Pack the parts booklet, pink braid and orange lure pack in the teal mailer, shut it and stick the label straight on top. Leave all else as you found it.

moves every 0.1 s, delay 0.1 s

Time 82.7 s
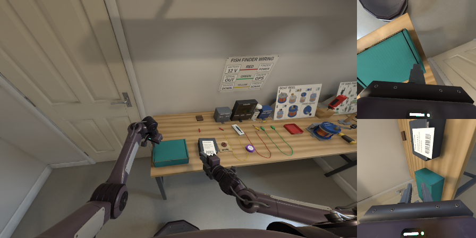C544 R531657338467544584501589454024e616591252 L457669361497600505408495538000e441613273

R533509506503516493500e492514499
R528522510502514494500
R521534512502511495500
R512534512502507497500
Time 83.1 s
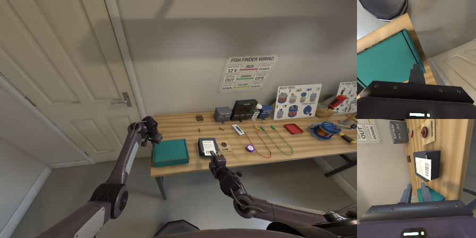C544 R547664342494543590500590457024e611599251 L457669361497600505408495538000e442613273

R503528509
R499515504
R499504500
hold
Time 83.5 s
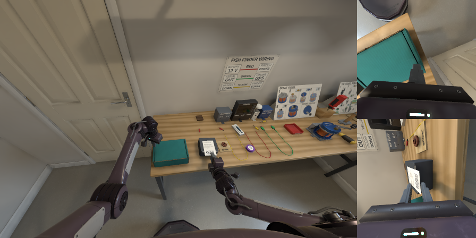C544 R550673345499542591500591458024e607604251 L457669360497600505408495538000e442613273

hold
hold
hold
L499500499
L500500499
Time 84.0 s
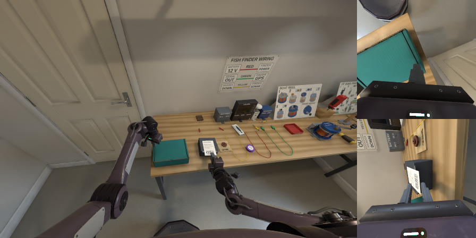C544 R550674346498542591500591458024e607604251 L458669360497600505408495538000e442613273

hold
hold
hold
R499502502500500499500
R498506505
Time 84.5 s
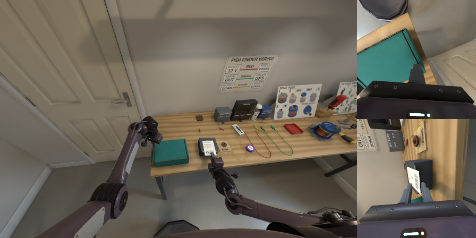C544 R550674346499542591500591458024e607604251 L458669361497600505408495538000e442613273

R498505507
R499503508
R499501508
R499501507
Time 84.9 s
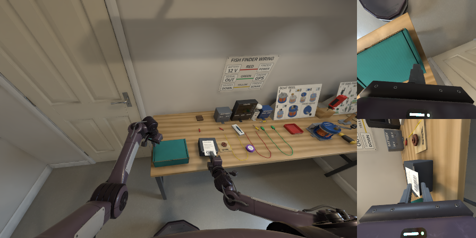C544 R549676349499542591501591458024e605606253 L458669361497600505408495538000e442613273

R499501504
hold
hold
R499498499500500500476
hold
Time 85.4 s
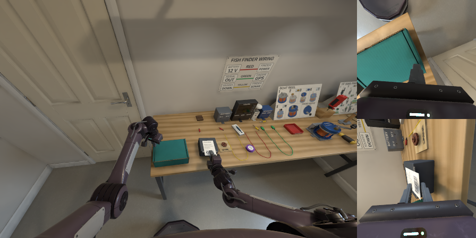C544 R549677351499542591501591458024e604607254 L458669361497600505408495538000e442613273

hold
hold
hold
hold
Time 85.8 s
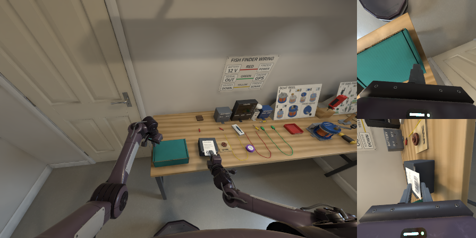C544 R549676351499542591501591458017e604607254 L458669361497600505408495538000e442613273

hold
R500506496498500499500
hold
hold
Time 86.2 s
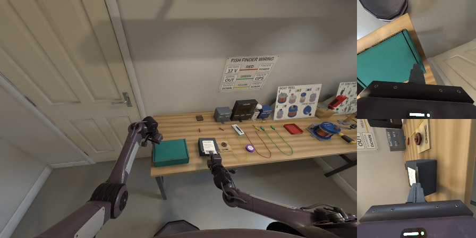C544 R549675352499540591501591460000e604607254 L458669361497600505408495538000e442613274

L499499499
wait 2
R499501497
R499495498
R499489499
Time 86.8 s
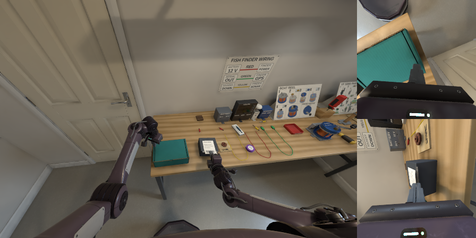C544 R549675352499541591501591459000e604606254 L458669361497600505408495538000e442613274

R499483499
R499480498
R499476497
R500473495
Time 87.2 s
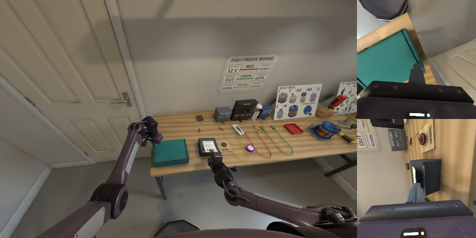C544 R549669352499543590501590457000e607603254 L458669360497600505408495538000e442613273

R499471492
R494470488e509488501
R486472487
R470482493501499500500
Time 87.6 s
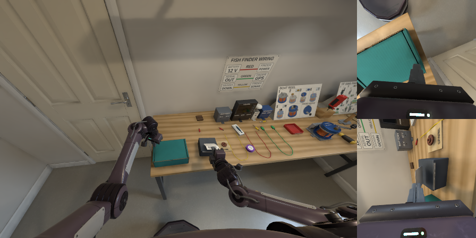C544 R548656348499543590501590457000e612597253 L458669361497600505408495538000e441613273

R455494500500497500500
R448499504500497500500
R446500504500497500500
R446500504
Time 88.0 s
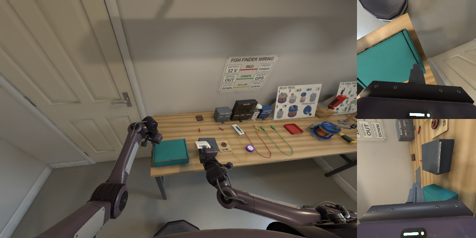C544 R531652348496543590502590457000e603607256 L457669361497600505408495538000e441613273

R447500503501498500500e457525515
R446499503501497500500
R447500504500497500500
R448500504500497500500
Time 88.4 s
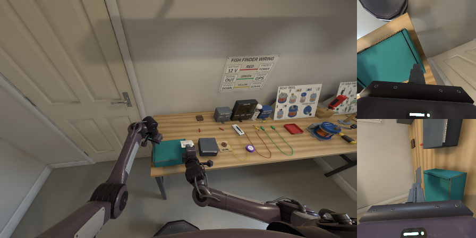C544 R508652350493542590504591458000e584619261 L458669361497600505408495538000e442613273

R451500503500497500500
R462499502500498500500
R474499501500498500500
R488499500
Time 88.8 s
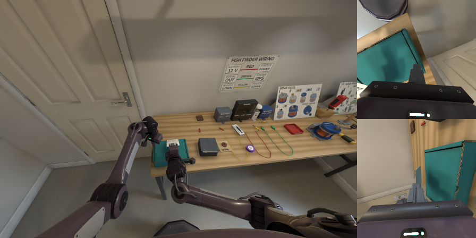C544 R487653352489542590506591458000e567623265 L458669360497600505408495538000e442613273

hold
hold
hold
hold
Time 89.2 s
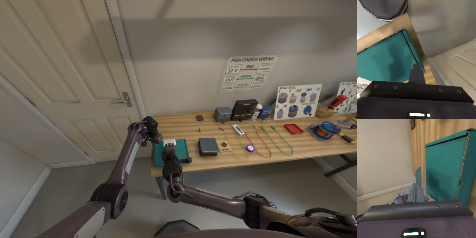C544 R484653352488542590506591458000e564624266 L458669360497600505408495538000e442613273

hold
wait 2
R501500498
hold
hold
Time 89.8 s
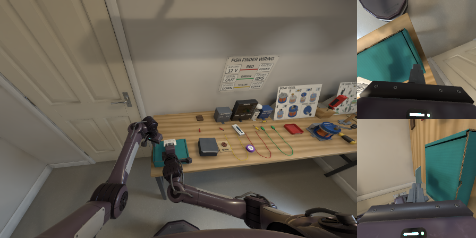C544 R484653352488542590506591458000e564624265 L458669360497600505408495538000e442613273

hold
R500509499
R500519499500501501500
R500522498
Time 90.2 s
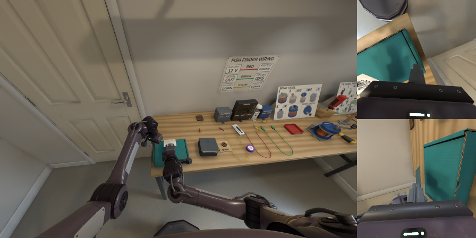C544 R484656352489542590506591458000e564624265 L458669360497600505408495538000e442613273

R500518496
R501516494e499500500
R501514493 L503499499
R502512493 L515499503
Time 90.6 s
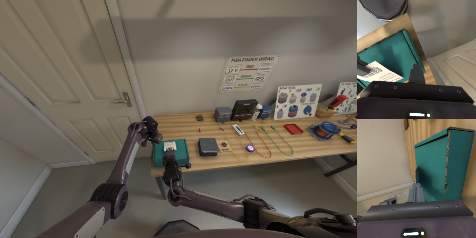C544 R484664351489542590505591458000e563625263 L458669360497600505408495538000e442613273

R501512493 L529499508500501499500
R501511494 L540499512
R501511495 L544499513
R501510496 L537502511501500500500
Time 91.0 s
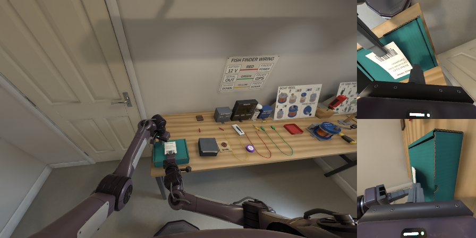C544 R485670348489542590505591458000e563625262 L472669365498600504408496539000e446609278

R501508496 L525506506
R499504497 L514510502
L507512500
R499499499 L502511499
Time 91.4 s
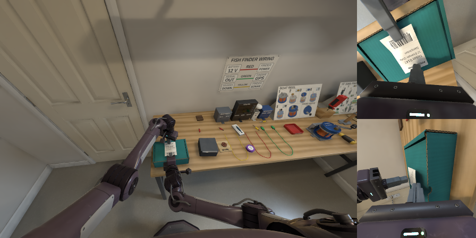C544 R484673347489542590505591458000e561625261 L481673368498600505408496539000e450603284

R500499499 L500508499
hold
hold
R500500499500500500512
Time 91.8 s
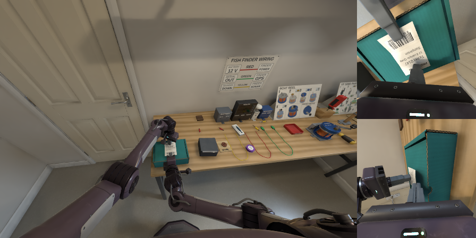C544 R485673348489542590505591458000e562625261 L482676369498600505408496539000e451601285

hold
R500499499
hold
hold
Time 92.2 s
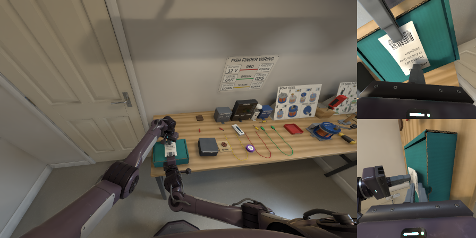C544 R485673348489542590505591458012e561625261 L482676369498600505408496539000e451601285

hold
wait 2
R500499498
R501499492
R502498484
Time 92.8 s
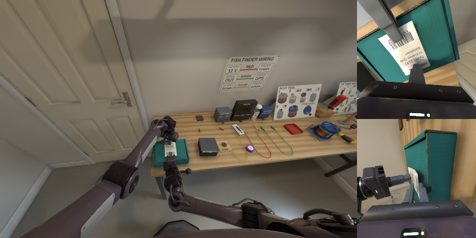C544 R485673347489542590505591458012e562626261 L482676369498600505408496539000e451601285

R502499479499500500500
R503502478497500500500
R503511479496500499500
R502519482495500499500
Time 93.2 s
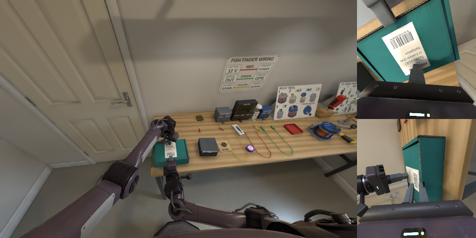C544 R486673339489544589505590456012e564626257 L482676369498600505408496539000e451601285

R500519490496500499500
R500515498497500500500 L500503496
R500509504 L501503489
R500504505 L502503480
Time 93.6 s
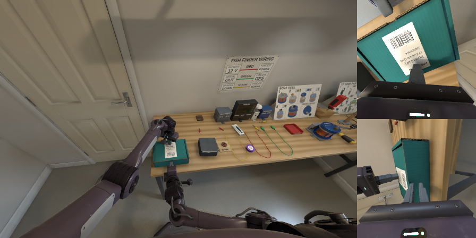C544 R486681335489550586506587451012e563627255 L482676369498600505408496539000e451602285

L502503475
R499500501 L502503474
L502503475
L502502476
